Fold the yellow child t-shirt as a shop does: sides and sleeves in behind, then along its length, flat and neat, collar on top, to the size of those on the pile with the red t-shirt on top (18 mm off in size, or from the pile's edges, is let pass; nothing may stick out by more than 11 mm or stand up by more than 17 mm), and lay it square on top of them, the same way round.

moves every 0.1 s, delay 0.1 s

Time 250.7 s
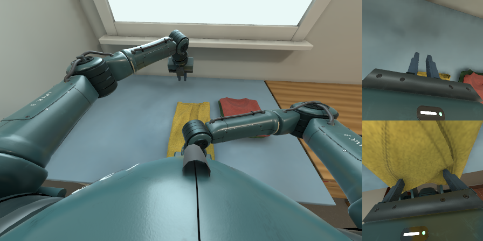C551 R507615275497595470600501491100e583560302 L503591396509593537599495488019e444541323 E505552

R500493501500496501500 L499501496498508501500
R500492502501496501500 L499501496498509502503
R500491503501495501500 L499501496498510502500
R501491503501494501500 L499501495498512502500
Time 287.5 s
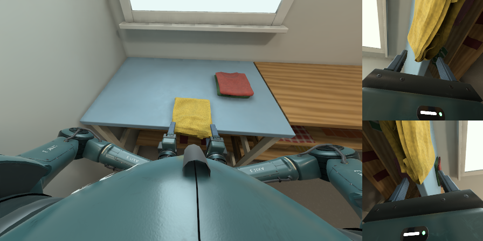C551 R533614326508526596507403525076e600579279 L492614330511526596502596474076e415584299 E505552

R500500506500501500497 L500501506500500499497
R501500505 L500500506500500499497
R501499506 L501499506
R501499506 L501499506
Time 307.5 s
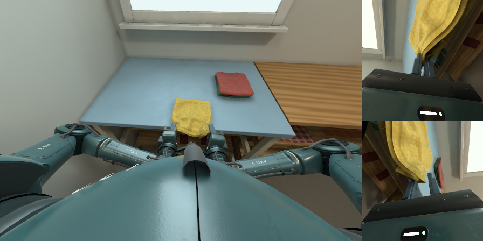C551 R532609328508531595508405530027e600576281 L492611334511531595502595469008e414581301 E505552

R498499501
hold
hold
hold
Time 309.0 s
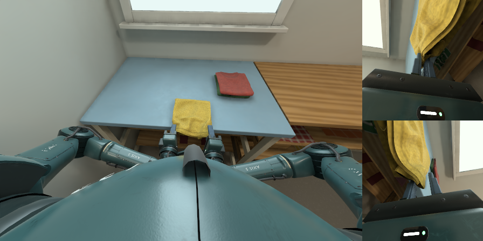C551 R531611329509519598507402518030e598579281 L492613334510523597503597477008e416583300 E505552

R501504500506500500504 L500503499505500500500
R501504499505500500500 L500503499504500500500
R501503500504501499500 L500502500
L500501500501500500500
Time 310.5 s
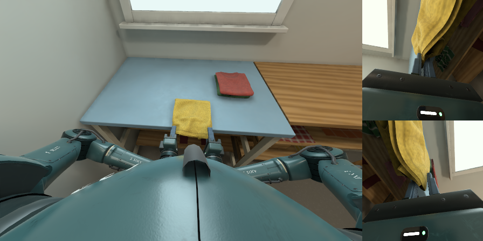C551 R532614329509511599507401510019e597581279 L492614334510514598503599485008e417585299 E505552

R500502500500500500496
R500502500
R500502500500500500494
R500502500498500500494e499497503
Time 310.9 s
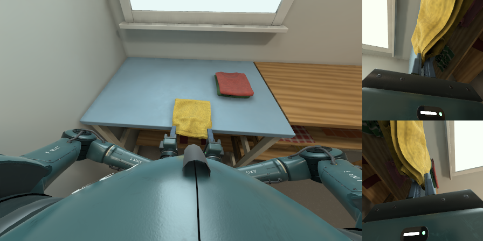C551 R532615329509511599506401510008e597582279 L492614334510514598503599485008e417585299 E505552

R500501499496500500500
hold
hold
hold
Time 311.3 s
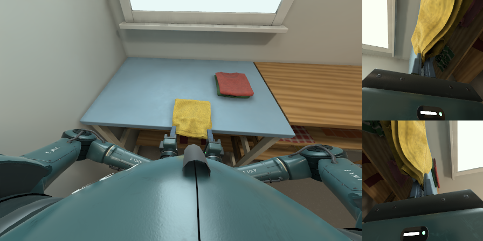C551 R532615329509514599507401513006e597581280 L492615334510514598503599485008e417585299 E505552

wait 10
L500499501500500500505
L500498501500500499511
L500496502
L500496501500500500506
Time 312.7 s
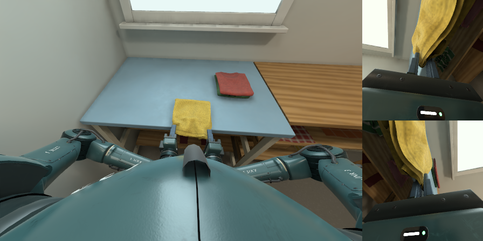C551 R532615329509514599507401514006e597581280 L492614334510514598504599485019e417585299 E505552

L500496501
L500496501501500500504
hold
L499498500500500500500
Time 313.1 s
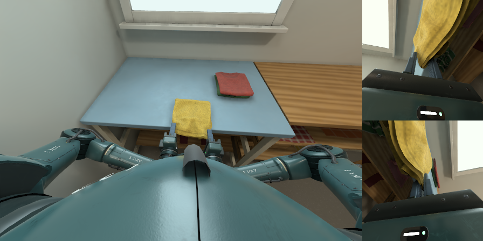C551 R532615329509514599507401513006e597581280 L492613334510514598504599486029e416584299 E505552

L499498500
hold
hold
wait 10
L501498500498500500507
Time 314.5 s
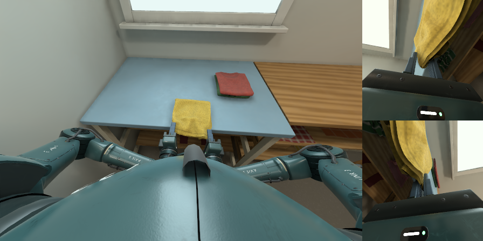C551 R532615329509514599507401513006e597581280 L492612335510514598504599485029e416584299 E505552

L501495501496501500514e499494505
L500493502494501501500
L500494503492500501500
L500495505490500501500
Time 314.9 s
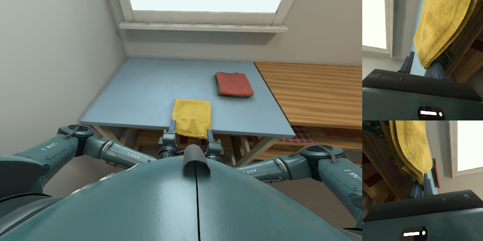C551 R532615329509514599507401514006e597581280 L492610335511521597503598479043e415582301 E505552

L500497505490501501500
L500498506491501501500
L501499506491500500500
L501500505492500500500
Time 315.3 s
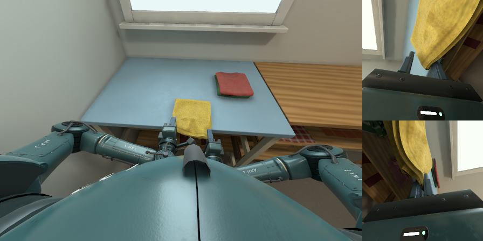C551 R532615329509514599507401513006e597581280 L493609337511534593501594466043e413579302 E505552

L500501503494500500500
L500500502
hold
hold
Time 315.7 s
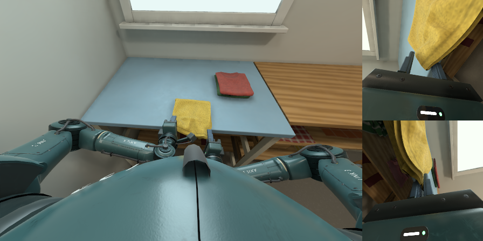C551 R532615329509514599507401513006e597581280 L493609338511540591501591459043e413578303 E505552

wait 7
L499500498503500501500
L499501496506500501497
L499502494509500500500
L500502493511500499497
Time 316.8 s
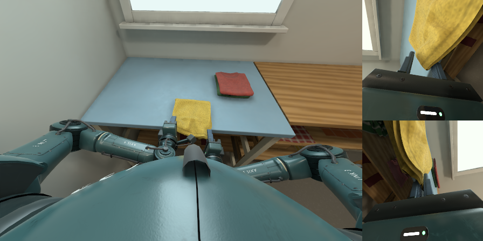C551 R532615329509514599507401514006e597581280 L492609338511537592501593463041e413579302 E505552

L499504492512499499500e506508496
L499505492511499499497
L500506492510500499500
L500505493508500499496
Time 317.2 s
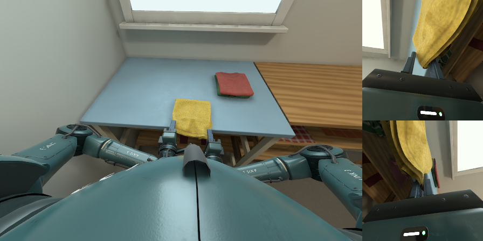C551 R532615329509514599507401513006e597581280 L492610335511523597502597477035e415582301 E505552

L500504495
L500503497
L500502499500500500500
hold
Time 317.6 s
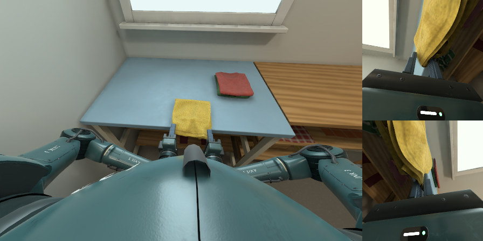C551 R532615329509514599507401514006e597581280 L492612332511514598503599485031e416584299 E505552

hold
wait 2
L500501500
L500502501500500500497
L500503502500500500497
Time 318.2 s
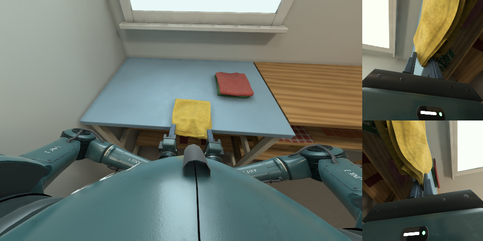C551 R532615329509514599507401514006e597581280 L492612332511514598503599485031e416584299 E505552

L500503502500500500490
L500503502
L500503501500500500496
hold
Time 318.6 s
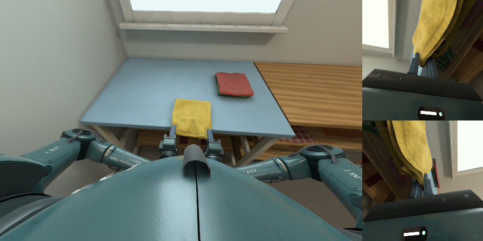C551 R532615329509514599507401513006e597581280 L492614333511514598503599486015e416585299 E505552

L500502500500500500495
L500502500
L500502500
hold
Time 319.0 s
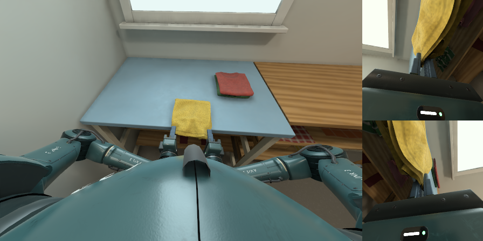C551 R532615329509514599507401513006e597581280 L492615333511514598503599486011e416585299 E505552

hold
L500501500500500500495
L500501499500500500495
hold
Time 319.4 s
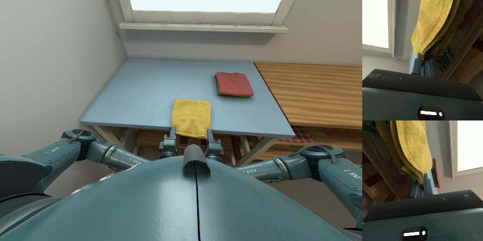C551 R532615329509514599507401513006e597581280 L492615333511514598503599486007e416585298 E505552

hold
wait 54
R500497501498500500500 L500497501498500500500
R499494501496499500500 L501494501496500500500
R500490502495499501500 L501491501494500500500
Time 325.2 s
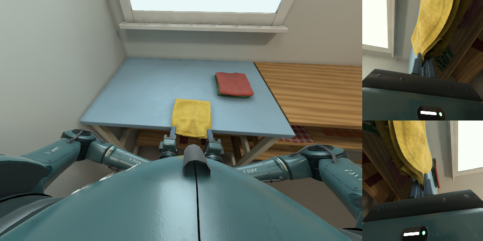C551 R532614329509516598507401515006e597581280 L492614333511516598503599484007e416585298 E505552

R500488502493500501500 L501489502493500500500
R500486503491500501500 L500486503491500501500
R500485503489499500500 L500485503489500501500e496488509
R500485503488499501500 L501485503488501501500
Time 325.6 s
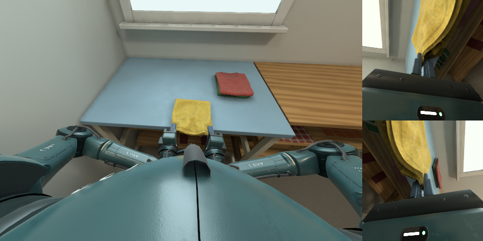C551 R532610330508527596508404526006e600577281 L492609334510527596502596473007e415582300 E505552

R500484504487499501500 L501484504487501501500
R501484504487499501500 L500484505487501501500
R501485504488499501500 L500485505488500501500
R500487504489499501500 L500487505489500501500
